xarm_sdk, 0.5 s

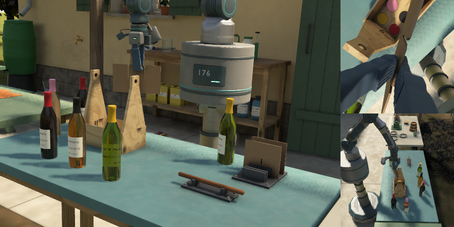R 448 -217 302, 0 2 -100, -99 -12 0, 2. Base. Camera 1917 372 514, -93 -29 -23, -30 95 4
arm.set_servo_cartesian([448.3, -217.2, 301.9, 179.9, 1.1, -83.2])
arm.set_gripper_position(15)
base.move(0.0, 0.0, 0.0)

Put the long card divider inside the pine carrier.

arm.set_servo_cartesian([478.9, -296.8, 247.2, 180.0, 0.8, -77.7])
arm.set_gripper_position(0)
base.move(0.0, 0.2, 0.0)
